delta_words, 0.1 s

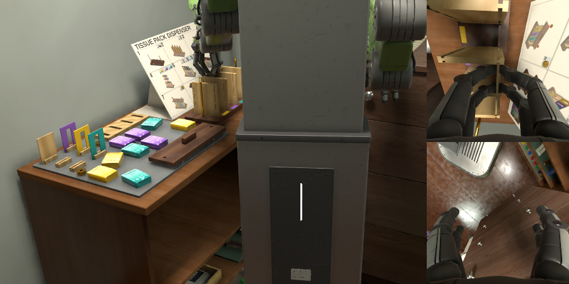R 452 524 1477, 0 100 0, -32 0 95, 126, tips 18 -74 147, 18 74 147, -18 74 147, -18 -74 147. L -51 536 1792, 2 100 1, -87 1 49, 0, tips 18 7 145, 18 -7 146, -18 -8 146, -18 6 146. Base. Camera 672, -3 41 91, 100 7 0

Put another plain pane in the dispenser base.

R right 0 L down 4 tipaway 0t500483490i500525485m500526484r500473484
